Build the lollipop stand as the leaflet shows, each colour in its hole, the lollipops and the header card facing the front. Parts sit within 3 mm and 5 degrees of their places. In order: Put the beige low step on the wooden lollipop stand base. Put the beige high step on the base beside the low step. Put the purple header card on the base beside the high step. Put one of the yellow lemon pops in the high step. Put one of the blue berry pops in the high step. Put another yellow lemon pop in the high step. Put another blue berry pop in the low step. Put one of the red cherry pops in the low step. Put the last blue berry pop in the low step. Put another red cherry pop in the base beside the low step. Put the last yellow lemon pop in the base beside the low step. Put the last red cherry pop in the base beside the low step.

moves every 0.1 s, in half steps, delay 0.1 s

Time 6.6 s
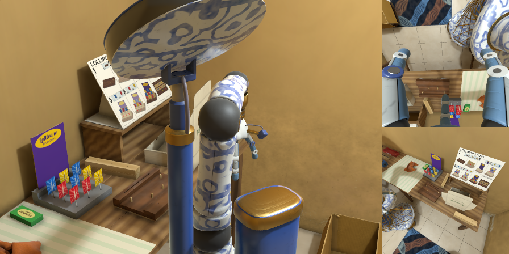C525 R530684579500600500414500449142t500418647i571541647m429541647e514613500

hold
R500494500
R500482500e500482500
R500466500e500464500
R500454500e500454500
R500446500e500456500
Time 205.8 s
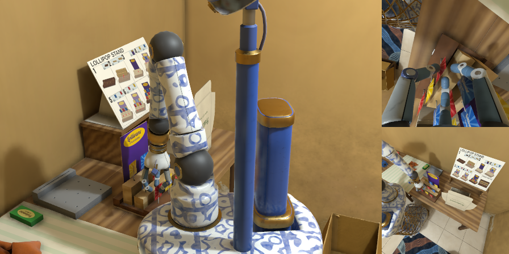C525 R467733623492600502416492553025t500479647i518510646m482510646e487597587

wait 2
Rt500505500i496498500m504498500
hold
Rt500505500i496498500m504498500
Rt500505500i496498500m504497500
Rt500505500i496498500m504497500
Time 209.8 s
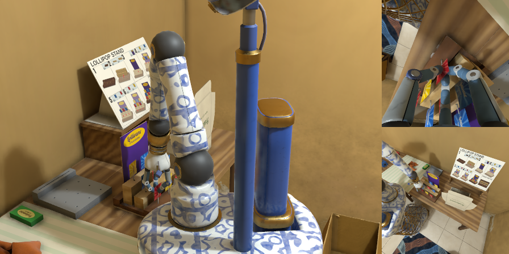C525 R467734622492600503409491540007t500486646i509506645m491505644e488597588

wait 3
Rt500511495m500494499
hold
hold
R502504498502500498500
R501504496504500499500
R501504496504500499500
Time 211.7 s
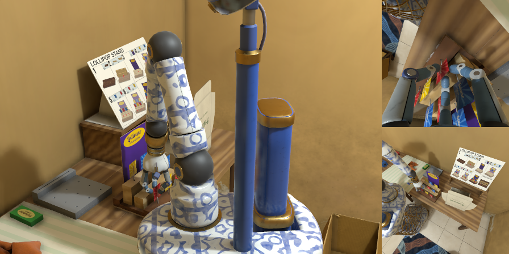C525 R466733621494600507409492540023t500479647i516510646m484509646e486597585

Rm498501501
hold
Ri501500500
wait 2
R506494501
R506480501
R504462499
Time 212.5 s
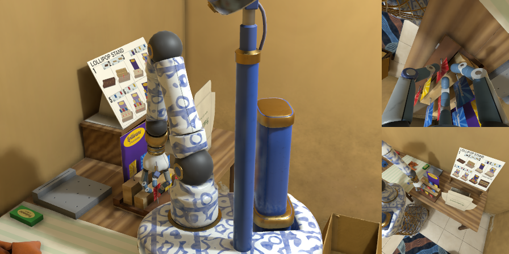C525 R467731621494600507409492540026t500479647i518510646m482510647e487596583

R501446496498502500500
R494432480496504499500
R485426462495508497500
R479428445495510495500
R474434438493510494500
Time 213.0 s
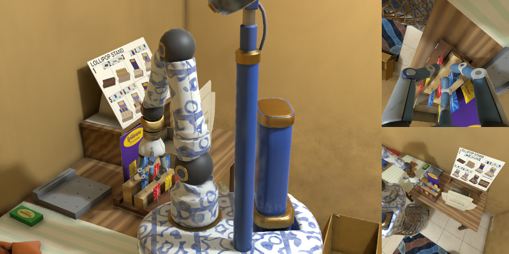C525 R463713613496600504411495545026t500479647i518510646m482510647e499590564

R477440442493508496500
R481444453495506497500
R486452467496506497500
R493464476496504499500
R495476485496502499500
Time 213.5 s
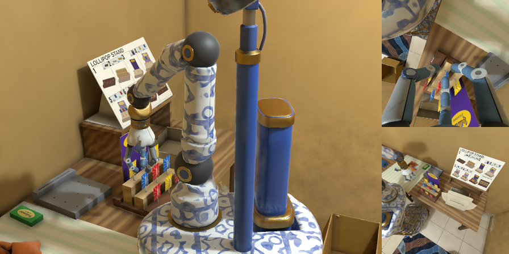C525 R458699601499600501414499551026t500479647i518510646m482510647e512590555

R498484491
R501490496
R502492498
hold
hold
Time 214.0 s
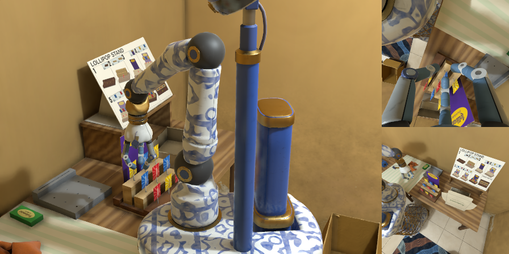C525 R457696600499600500414500551026t500479647i518510646m482510647e514590554

hold
hold
hold
R504500503
hold
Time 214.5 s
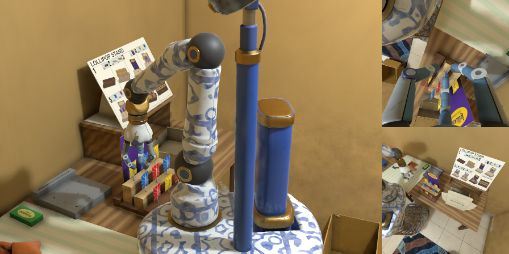C525 R457696600499600500414500551026t500479647i518510646m482510647e514590554

hold
hold
hold
hold
hold
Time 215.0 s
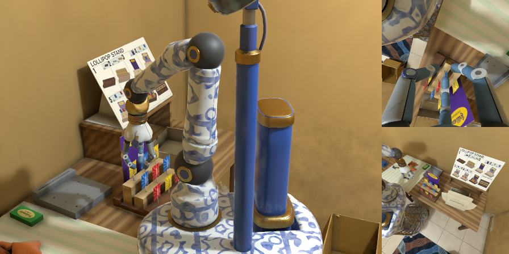C525 R457696600499600500414500551026t500479647i518510646m482510647e514590554

done
